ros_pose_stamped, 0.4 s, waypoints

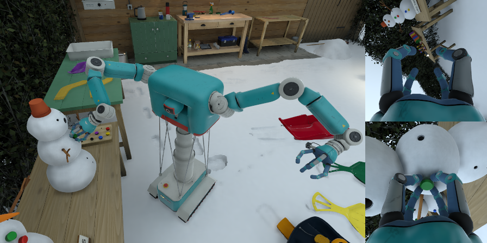R 594 -262 344, 69 -47 -55, 7 80 -59, 26, tips 0 -19 122, 21 0 122, 0 21 122, -19 0 122. L 151 712 416, 82 -39 -42, -49 -11 -86, 56, tips 0 34 123, 34 0 123, 0 -35 123, -35 0 123. Base. Camera 835 623 1028, -62 -48 -62, -62 79 1
right_pose: {position: {x: 0.5940, y: -0.2621, z: 0.3440}, orientation: {x: -0.084, y: 0.876, z: -0.303, w: 0.366}}
right_gripper: {position: 0.0262}
right_thumb: {thumb_x: 0.0000, thumb_y: -0.0188, thumb_z: 0.1215}
right_index: {index_x: 0.0205, index_y: 0.0000, index_z: 0.1218}
right_middle: {middle_x: 0.0000, middle_y: 0.0208, middle_z: 0.1222}
right_ring: {ring_x: -0.0189, ring_y: 0.0000, ring_z: 0.1218}
left_pose: {position: {x: 0.1511, y: 0.7117, z: 0.4162}, orientation: {x: -0.555, y: 0.633, z: -0.496, w: 0.211}}
left_gripper: {position: 0.0557}
left_thumb: {thumb_x: 0.0000, thumb_y: 0.0343, thumb_z: 0.1230}
left_index: {index_x: 0.0343, index_y: 0.0000, index_z: 0.1232}
left_middle: {middle_x: 0.0000, middle_y: -0.0348, middle_z: 0.1233}
left_ring: {ring_x: -0.0345, ring_y: 0.0000, ring_z: 0.1229}
base: {forward: 0.0000, left: 0.0000, turn_left: 0.000}

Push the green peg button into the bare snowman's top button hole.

right_pose: {position: {x: 0.5695, y: -0.2531, z: 0.3555}, orientation: {x: -0.084, y: 0.881, z: -0.299, w: 0.357}}
right_gripper: {position: 0.0461}
right_thumb: {thumb_x: 0.0000, thumb_y: -0.0298, thumb_z: 0.1223}
right_index: {index_x: 0.0298, index_y: 0.0000, index_z: 0.1226}
right_middle: {middle_x: 0.0000, middle_y: 0.0299, middle_z: 0.1229}
right_ring: {ring_x: -0.0292, ring_y: 0.0000, ring_z: 0.1224}
left_pose: {position: {x: 0.1513, y: 0.7117, z: 0.4163}, orientation: {x: -0.555, y: 0.633, z: -0.496, w: 0.211}}
left_gripper: {position: 0.0560}
left_thumb: {thumb_x: 0.0000, thumb_y: 0.0337, thumb_z: 0.1230}
left_index: {index_x: 0.0345, index_y: 0.0000, index_z: 0.1232}
left_middle: {middle_x: 0.0000, middle_y: -0.0350, middle_z: 0.1236}
left_ring: {ring_x: -0.0355, ring_y: 0.0000, ring_z: 0.1231}
base: {forward: -0.0001, left: 0.0000, turn_left: 0.000}
